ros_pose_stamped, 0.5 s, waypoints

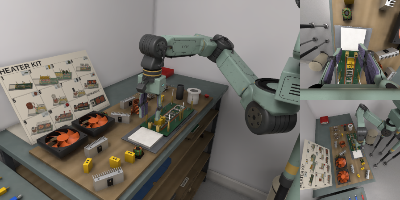R 591 133 129, 0 -1 -100, 99 11 0, 46. Base. Camera 203 724 514, 50 -75 -42, -82 -57 4
pose: {position: {x: 0.5906, y: 0.1331, z: 0.1287}, orientation: {x: 0.668, y: 0.744, z: -0.003, w: 0.002}}
gripper: {position: 0.0456}
base: {forward: 0.0000, left: 0.0000, turn_left: 0.000}

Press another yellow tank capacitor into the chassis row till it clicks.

pose: {position: {x: 0.5749, y: 0.2639, z: 0.0794}, orientation: {x: 0.634, y: 0.773, z: 0.000, w: 0.001}}
base: {forward: -0.0002, left: 0.0000, turn_left: 0.000}
